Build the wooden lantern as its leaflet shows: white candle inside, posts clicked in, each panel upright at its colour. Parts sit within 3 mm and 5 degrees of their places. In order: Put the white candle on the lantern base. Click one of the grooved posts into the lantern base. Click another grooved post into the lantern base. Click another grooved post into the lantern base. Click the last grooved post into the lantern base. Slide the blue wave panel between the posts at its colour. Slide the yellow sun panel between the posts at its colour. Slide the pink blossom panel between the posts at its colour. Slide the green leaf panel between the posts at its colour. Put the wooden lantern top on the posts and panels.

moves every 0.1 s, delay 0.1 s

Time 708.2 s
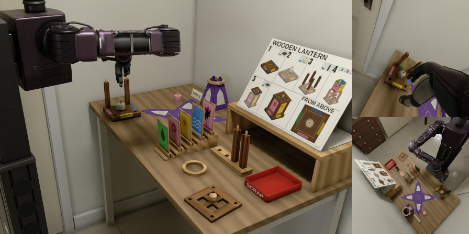C525 R450628597500600497482503598041t513512605i520566606m505566605r491534555l482533550e496568525

R542502468500514500500
R542502469500515500500
R542502469499515499500
R542502469499515499500
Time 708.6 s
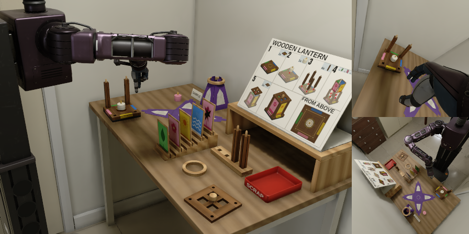C525 R466628586499600498500502600041t513512605i520566606m505566605r491534555l482533550e500568510

R542502468500515500500
R542502468500515500500
R542502468500515499500e495496462
R542501469500514499500e494494463
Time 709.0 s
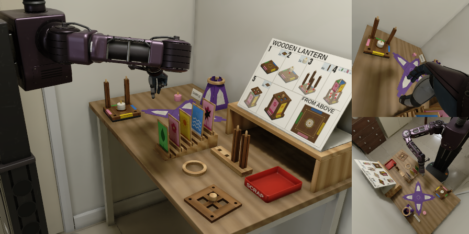C525 R485629573499600498522503598041t513512605i520566606m505566605r491534555l482533550e501568491

R543501469500515499500e492497465
R542501469500515500500e491499468
R542502469500515500500e491498472
R542502469500514499500e491499475
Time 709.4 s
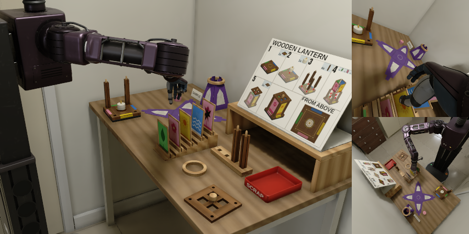C525 R504630560499600498542502591041t513512605i520566606m505566605r491534555l482533550e498567477

R542501470500514499500e492498480
R543501469500515499500e492499482
R543502468500515499500e493500485
R542502468500515499500e494499488
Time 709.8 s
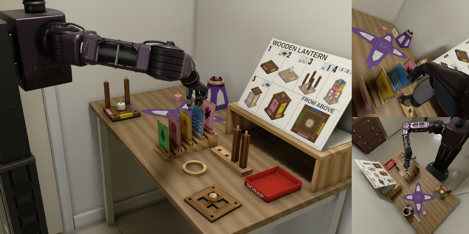C525 R525631546499600499562501578041t513512605i520566606m505566605r491534555l482533550e495566466

R542501469500515499500
R542501469500515499500
R540502470500514499500
R539501472500514499500
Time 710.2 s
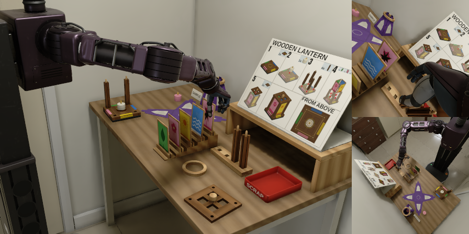C525 R541632535499600499576501565041t513512605i520566606m505566605r491534555l482533550e494566464

R534500475500512499500
R526500480500510499500
R519500485500507499500
R513500491500505499500
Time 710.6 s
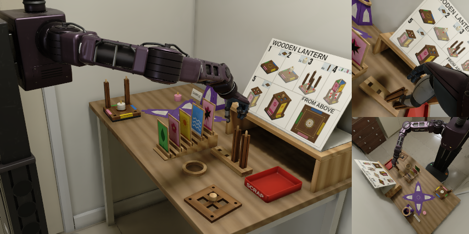C525 R556632525500600500586500551041t513512605i520566606m505566605r491534555l482533550e494567465

R506500496
hold
R499499500
hold
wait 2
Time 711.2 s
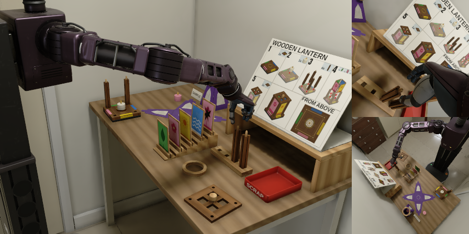C525 R558633524500600500587500549041t513512605i520566606m505566605r491534555l482533550e494567465

hold
hold
R498499501
R498499502
hold
R499499501
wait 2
R498507500t500507500i500494500m500495500
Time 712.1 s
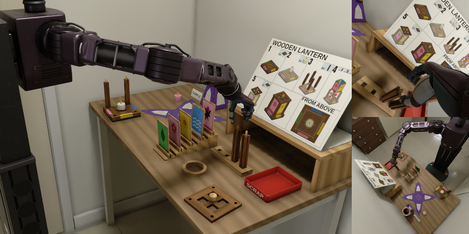C525 R558633524500600500587500549041t513512605i520566606m505566605r491534555l482533550e494567465

R498516500500500501500
R499524501i500494500
R499527501t500505500i500494500m500495500
R498524501t500505500i500494500
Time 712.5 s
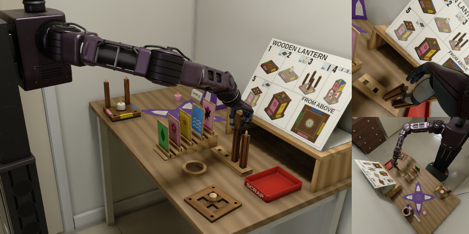C525 R557640524499600500587501549029t513519605i520560606m505561605r491534555l482533550e495569467

R498518500i500494500m500495500
R498509501t500505500i500494500m500495500
Rt500505500i500494500m500495500
R499499500t500500499i500498499m500495500
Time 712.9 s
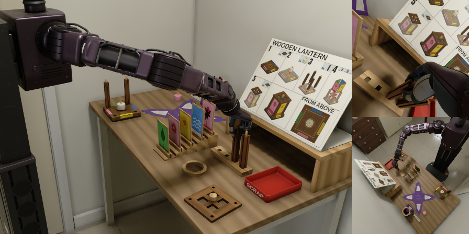C525 R557647524499600500587500549017t513523605i520553606m505555605r491534555l482533550e495573469

Rt500499499i500499499m500495500
Rt500507499i500495499m500499500
Rt501515496i499492498m500498498r500500498l500501498
Rt502522494i498490497m500495497l501500498
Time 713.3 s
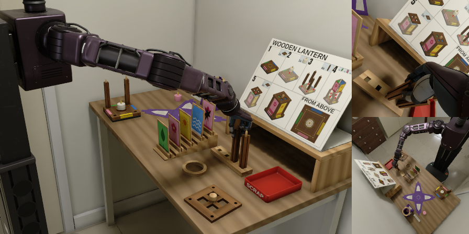C525 R557647524499600500587500549017t512523605i520552606m505553606r491534555l482533550e495573469

Rt502521493i498489496m500493496r500500497
Ri498488496m500492497l501501498
Rt503519494r500500498l501500498
Rr500500498
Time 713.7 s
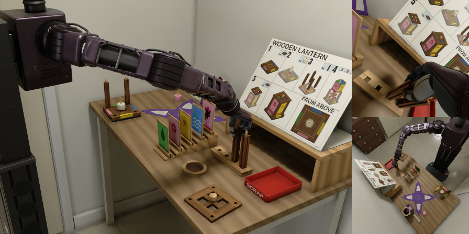C525 R557647524499600500587500549014t512525604i521551606m505553605r491534553l482533547e495573469

Ri498490497l501499499
Rl501499499
hold
hold
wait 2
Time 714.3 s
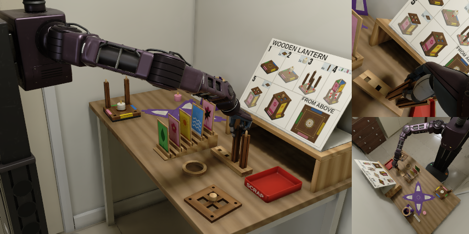C525 R557647524499600500587500549014t512525605i521552606m506553605r492534551l483532546e495573469

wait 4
R499488501
R499475501500499500500e499487494
R497461501500495500500
R495452503500492500500
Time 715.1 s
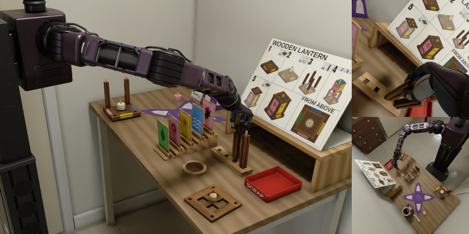C525 R557640524499600500586500550014t512525605i521552606m506553605r492534551l483532546e495570468

R489448508500489500500
R483448514500488500500
R475454520500487500500
R469461525500487500500
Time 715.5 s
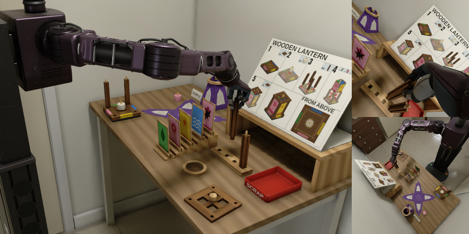C525 R551617529500600500576500565014t512525605i521552606m506553605r492534551l483532546e493562462

R464470530500487500500
R460477533500488500500
R458483535501488500500e502493504
R456489536501487500500e504493508
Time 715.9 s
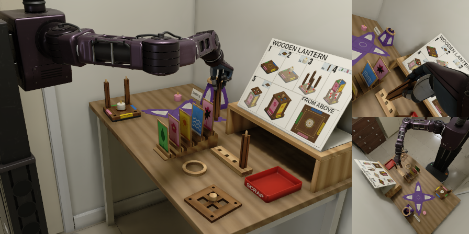C525 R535607542501600500563499578014t512525605i521552606m506553605r492534551l483532546e493559462

R455494537500487501500e506493512
R455496537500487501500
R456498536500487500500
R455499537500487500500
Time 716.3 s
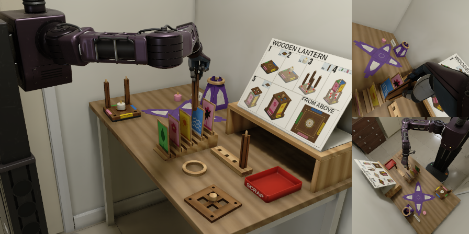C525 R516605556501600500547499588014t512525605i521552606m506553605r492534551l483532546e495557468

R455499537500488500500
R455499536501488501500
R456499536501487501500
R455499536500487500500e508493536
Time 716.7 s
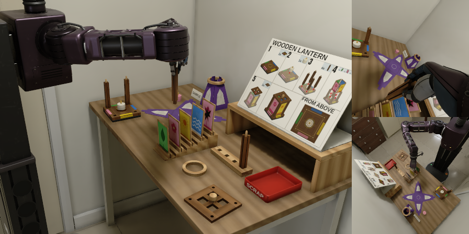C525 R497605570500600501531499595014t512525605i521552606m506553605r492534551l483532546e499556481

R455499537500487500500
R455499536501487500500
R456499536501488500500
R455499536500488500500
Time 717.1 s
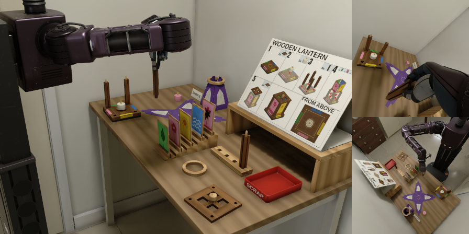C525 R480604583500600501514499599014t512525605i521552606m506553605r492534551l483532546e501554494

R456500536500487500500
R455501536501487500500
R455504536501487500500e492501547
R457508535500488500500e489501546
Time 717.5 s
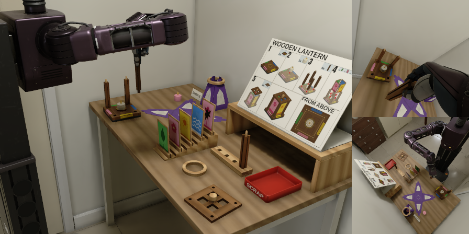C525 R462605597500600501496499600014t512525605i521552606m506553605r492534551l483532546e499554514

R457513534500488500500
R459519533501488501500
R462527530501487501500
R466535527501487500500
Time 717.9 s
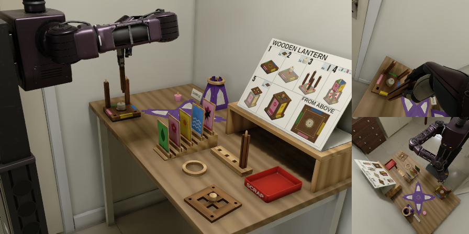C525 R444611611499600501479499598014t512525605i521552606m506553605r492534551l483532546e492557533

R474542521501488500500
R482545514501488500500
R490543507501490500500
R495537503501492500500
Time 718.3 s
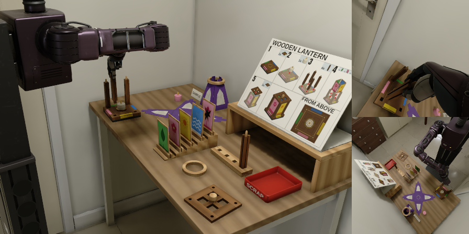C525 R434631618499600501460498592014t512525605i521552606m506553605r492534551l483532546e484571545

R498528501501494500500
R499519500500495499500
R499509500
hold
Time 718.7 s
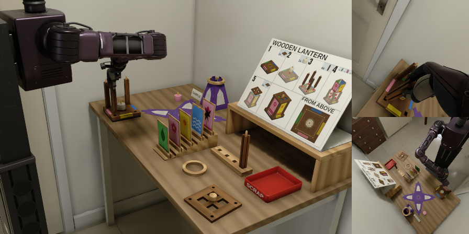C525 R433640619499600502454498589014t512525605i521552606m506553605r492534551l483532546e483576546

R499500500
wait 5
R499499499
hold
hold
R499500500
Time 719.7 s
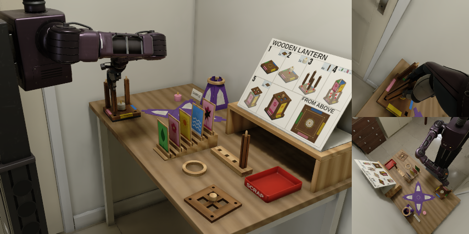C525 R433640619499600502454498589014t512525605i521552606m506553605r492534551l483532546e483576546

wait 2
R499500500500503501500
R500500500500507502500
R501501499499508502500
R500503499
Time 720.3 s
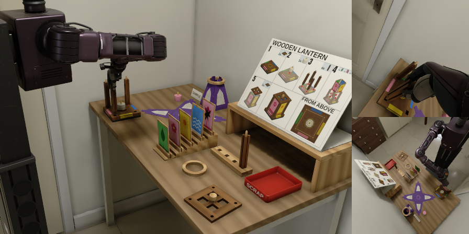C525 R434640619497600502459498591014t512525605i521552606m506553605r492534551l483532546e483577546

R499505500
R499505500
R499505500
R499504500
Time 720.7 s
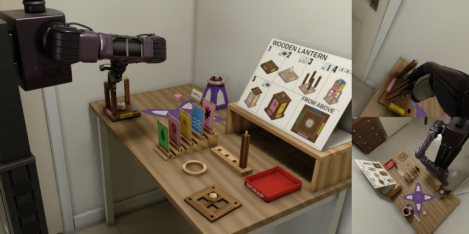C525 R434642618497600501462498592014t512525605i521552606m506553605r492534551l483532546e483578546

R499504500
R499504500
R499505500
R499505500
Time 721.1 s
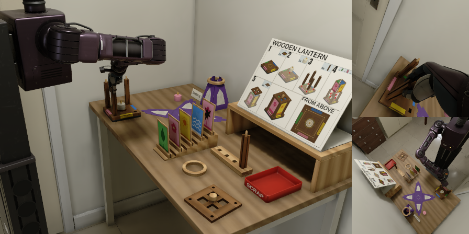C525 R434644618497600501461498592014t512525605i521552606m506553605r492534551l483532546e482580546

R499503500
hold
hold
R498512500499500499500
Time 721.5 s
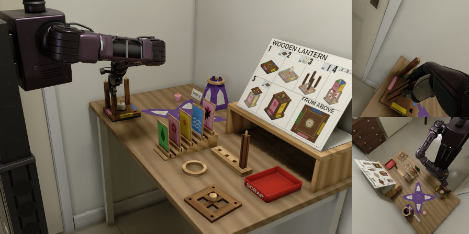C525 R434645618497600501461498592014t512525605i521552606m506553605r492534551l483532546e482581546

R498525500498500498500
R499534499496500497500
R500536500496500497500
R500530500497500497500
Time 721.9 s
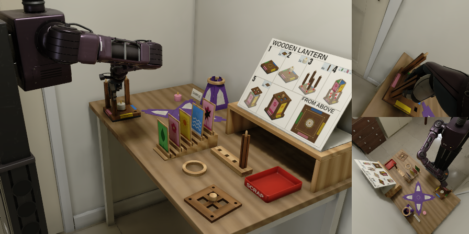C525 R433655619500600497461502592014t512525605i521552606m506553605r492534551l483532546e478586548

R500523499
R500520499l499500500
R501520499
Rt502512497
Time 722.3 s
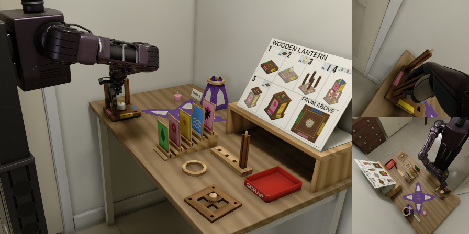C525 R433657619502600498461503592014t511524605i520551606m505552604r492534551l482532546e477587549

R501518499
R501512499
R502505499
R501500499
R501496499
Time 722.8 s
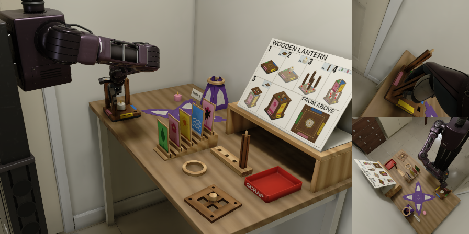C525 R433657619502600497461503592015t511524605i520550606m505552604r492534551l482532546e477587548

R501495499
hold
hold
hold
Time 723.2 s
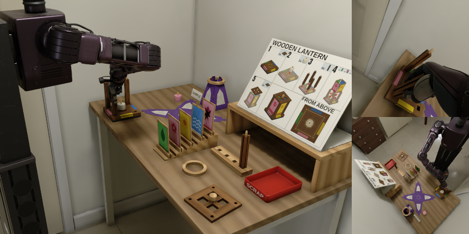C525 R434656619502600496461504592015t511524605i520551606m506552605r492534551l482532546e478586548

R499498499t501510498i499493498m500495498
R499499499t500503499i500498499m500498499
Rt500499500i500501500m500501500
Rt500497500i500503500m500503500
Rt500495500i500505500m500505500
Rt501494500i500509499m500507500r500500502l500500501
Rt502498500i499506499m500504500r500500503l500500503
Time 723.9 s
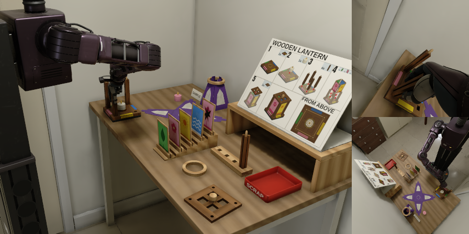C525 R434656618502600496461504592021t510521605i521554606m506555605r492534551l482532546e478585548

hold
Ri499500500
R499501500r500500502l501500501
Rt500501500
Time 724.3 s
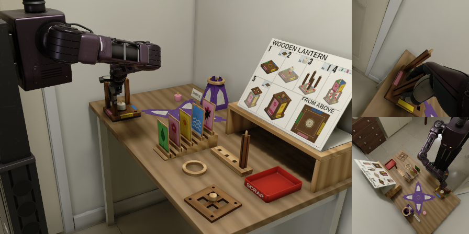C525 R434656618502600496461504592028t512519605i520560605m506560605r492534554l482532549e478585548

Rl501501501
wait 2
R500489500t500493500i500507500m499507500
R500476500
R499462499500501500500
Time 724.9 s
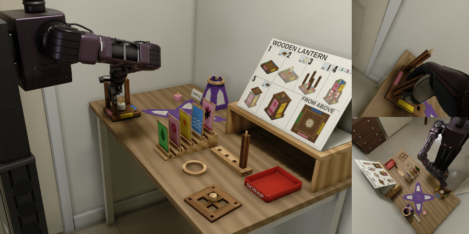C525 R434653619502600496461504592033t512517605i520563606m505563605r492534555l482533550e479583548

R501454498500503500500m500502500
R509452491500507501500
R518456483500510501500
R528466474500512500500
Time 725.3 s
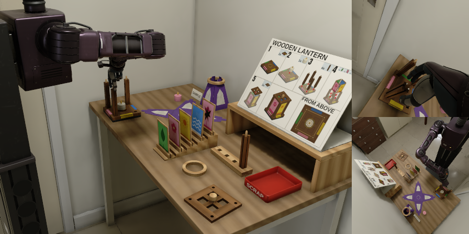C525 R436635616501600496468504595041t512513605i520566605m505566605r492534555l482533550e486571544

R535476468500513500500
R539485465500514500500
R540491464500513500500
R541496463500513500500
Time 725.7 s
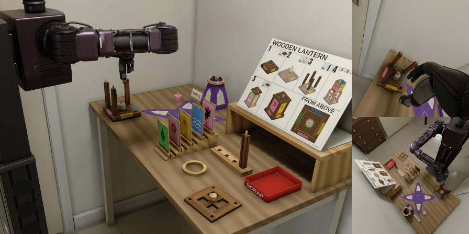C525 R452625604500600497487503599041t512512605i520566605m505566605r492534555l482533550e496566526

R541499463500513500500
R541500463499514500500
R540501464499513500500e506497453
R540502465500513500500e503496453
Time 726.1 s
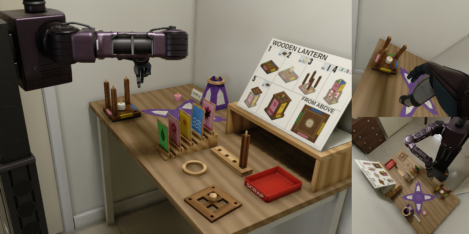C525 R468625590499600497504503600041t512512605i520566605m505566605r492534555l482533550e500566511

R540502465500513499500
R540502464500513499500
R540502464500513500500
R540502464500513500500
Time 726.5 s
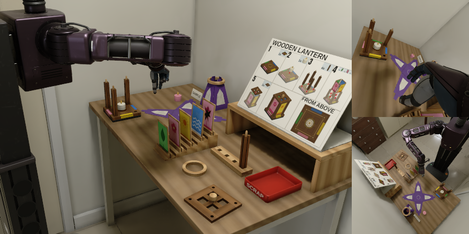C525 R486625576499600498522502597041t512512605i520566605m505566605r492534555l482533550e501565492

R541502464500513499500
R541502464500514499500
R541502463500514500500e490497471
R541502464500513500500
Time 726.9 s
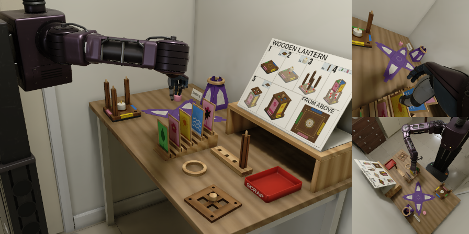C525 R507627560499600499543502590041t512512605i520566605m505566605r492534555l482533550e497565472

R541502464500513499500
R540502464500513499500
R541502464500513499500
R541502464500513499500
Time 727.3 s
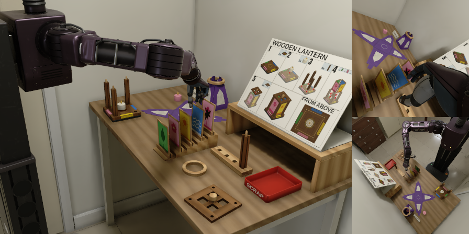C525 R525628545499600500559501581041t512512605i520566605m505566605r492534555l482533550e493565463

R541502464500514499500
R540502465500514500500
R541503464500513500500e499499498
R540504465499513499500e500497500
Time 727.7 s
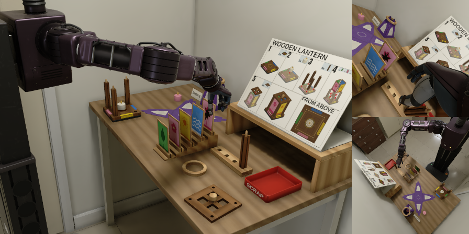C525 R541629532499600500572501569041t512512605i520566605m505566605r492534555l482533550e492565460

R537505467499512499500
R532505471500511499500
R527506476500509499500
R518507484499507499500
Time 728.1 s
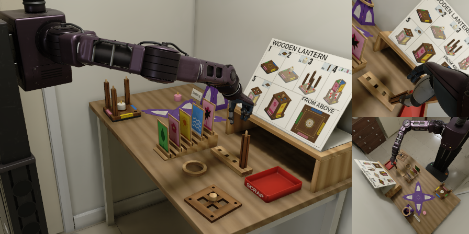C525 R559631517499600501584501554041t512512605i520566605m505566605r492534555l482533550e493566462

R511506491500505499500
R504504496
hold
hold
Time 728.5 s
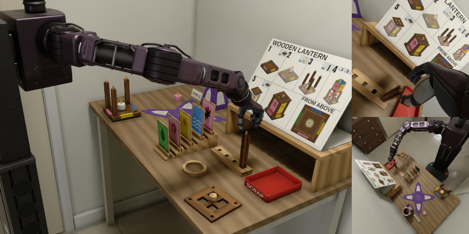C525 R563634514499600501587500549041t512512605i520566605m505566605r492534555l482533550e493567463

R499499501
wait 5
R498498501
hold
hold
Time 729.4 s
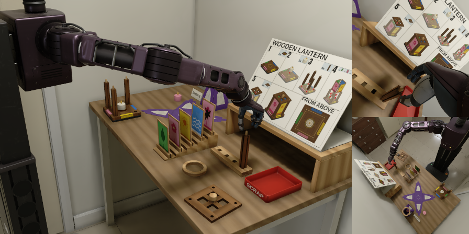C525 R563633514500600501587500549041t512512605i520566605m505566605r492534555l482533550e493567463

hold
R498507501499500500500t500506500i500495500m500495500
R498515502499499500500
R498523502t500506500i500495500m500495500
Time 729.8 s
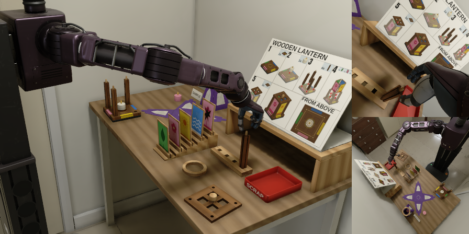C525 R563635514500600500587500549037t512515605i520564605m505564605r492534555l482533550e493567464

R498526502t500506500i500495500m500495500
R498523501t500505500i500494500m500495500
R499516500t500506500i500494500m500495500
R499508500500500499500t500506500i500494500m500495500
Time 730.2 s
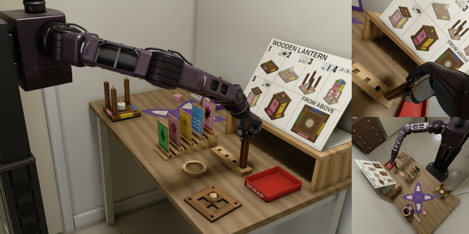C525 R563646514499600500587501550022t512522605i520557606m505557605r492534555l482533550e495572467

Rt500505500i500494500m500495500
R498500501i500494500m500495500
Rt500505498i500498499m500499499
Rt501513496i499496498m500497498r500500499l500500499
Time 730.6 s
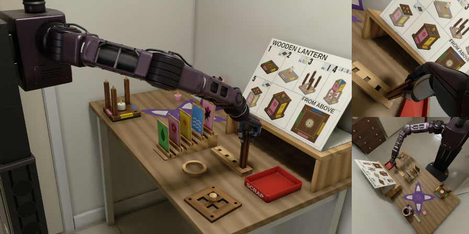C525 R563647514500600500587500550017t512524606i520553606m505553606r492534555l482533550e495572467

Rt502520493i499493497m500494497r500500497l500500498
Rt502520493i499491497m500492497
Rl501500498
Rt502518494m499491497r500500498l501500498
